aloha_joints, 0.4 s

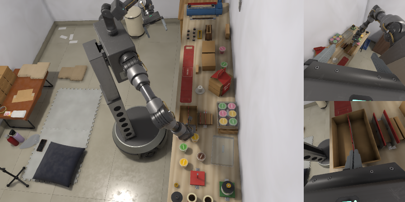R joints 12 87 -76 90 1 35 -142, 294 -527 859, 36 61 -71, 87 -50 0, 2. L joints 101 14 -52 133 -61 1 -57, 311 -97 1378, -3 -87 -50, -99 10 -12, 110. Torso joints 847. Camera -107 -1326 2461, 13 57 -81, 91 -39 -13
[1.765, 0.252, -0.912, 2.318, -1.068, 0.012, -0.995, 1.00, 0.203, 1.523, -1.334, 1.569, 0.021, 0.614, -2.472, 0.01, 0.847]

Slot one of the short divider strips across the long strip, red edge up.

[1.765, 0.253, -0.912, 2.318, -1.068, 0.013, -0.994, 1.00, 0.202, 1.522, -1.335, 1.569, 0.022, 0.612, -2.473, 0.12, 0.847]
